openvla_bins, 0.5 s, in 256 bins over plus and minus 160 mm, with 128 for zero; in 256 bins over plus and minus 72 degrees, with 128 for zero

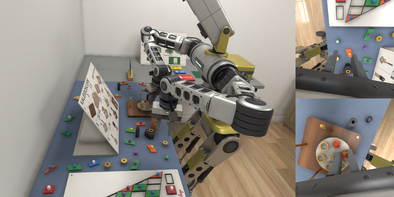R 21 10 1240, -24 73 64, 78 -25 58, 16. L 63 131 842, -9 87 49, -99 -13 5, 35. Base. Camera 675, 9 -87 -49

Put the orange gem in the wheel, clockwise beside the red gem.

128 131 130 128 128 128 28 128 128 128 128 128 128 82 128 128 128
